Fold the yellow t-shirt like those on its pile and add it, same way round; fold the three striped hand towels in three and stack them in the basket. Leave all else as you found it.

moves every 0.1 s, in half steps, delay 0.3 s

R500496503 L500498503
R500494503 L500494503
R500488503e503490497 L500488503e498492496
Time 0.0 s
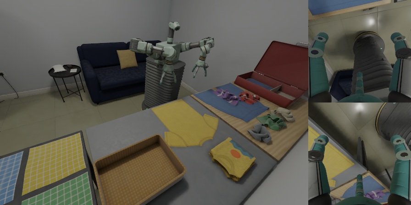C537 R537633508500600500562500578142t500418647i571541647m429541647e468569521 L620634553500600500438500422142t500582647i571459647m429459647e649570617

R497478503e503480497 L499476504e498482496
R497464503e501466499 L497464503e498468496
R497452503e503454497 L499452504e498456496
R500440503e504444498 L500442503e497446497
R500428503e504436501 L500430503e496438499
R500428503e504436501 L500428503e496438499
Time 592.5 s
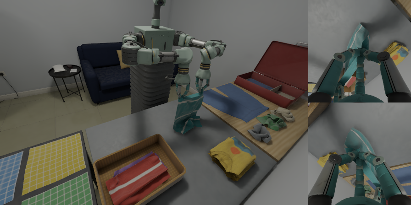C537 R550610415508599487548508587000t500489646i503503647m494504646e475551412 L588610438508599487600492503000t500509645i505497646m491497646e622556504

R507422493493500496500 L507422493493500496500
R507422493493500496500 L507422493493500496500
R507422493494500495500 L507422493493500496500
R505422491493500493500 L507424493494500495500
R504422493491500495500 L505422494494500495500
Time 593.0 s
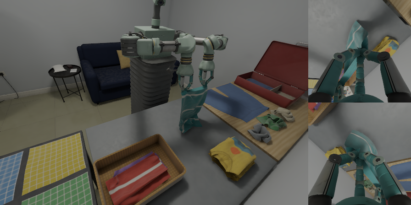C537 R551596413511598482549511587000t500489646i503503647m494504646e475542413 L589596436511598482599489503000t500509645i505497646m491497646e622546505

R501422496493500496500 L503422497494500495500
R500422500493500496500 L501422501493500496500
R501422501493500496500 L501422501491500495500
R500424503493500496500 L503422503
R501422501493500496500 L501422501493500496500
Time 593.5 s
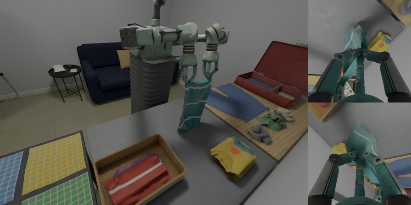C537 R552582411514596477549513586000t500489646i503503647m494504646e475533415 L591582434514596478599487504000t500509645i505497646m491497646e620537505

R500422503493500496500 L501424501493500496500
R500422500493500496500 L501422501493500496500
R500422500493500496500 L501424501494500495500
R500424500494500495500 L500422503494498495500
R500424503494500495500 L500422503494500495500
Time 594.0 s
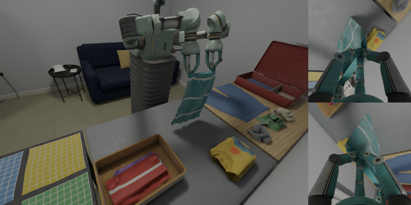C537 R553567410517595473549516586000t500489646i503503647m494504646e474524418 L591567434516595473599484504000t500509645i505497646m491497646e618528507

R500426503494500495500 L500426503493500496500
R500444503 L500446503
L500468503
hold
hold
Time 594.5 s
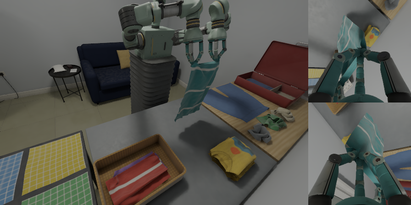C537 R553553410520593469550517585000t500489646i503503647m494504646e474516422 L592553433519593469598481505000t500509645i505497646m491497646e615519509

hold
hold
R497496503 L497496503
hold
hold
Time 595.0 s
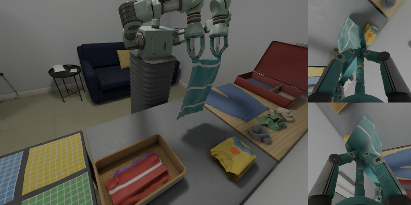C537 R553549410520593468550518585000t500489646i503503647m494504646e474514423 L592549433519593468598481505000t500509645i505497646m491497646e614517510

hold
L500498503
hold
hold
hold
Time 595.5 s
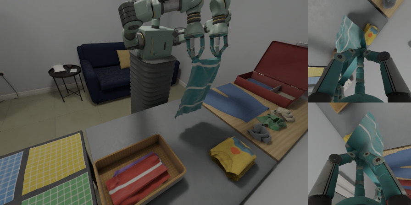C537 R553549410520593468550518585000t500489646i503503647m494504646e474514423 L592549433520593468598481505000t500509645i505497646m491497646e614516510

hold
hold
hold
hold
hold
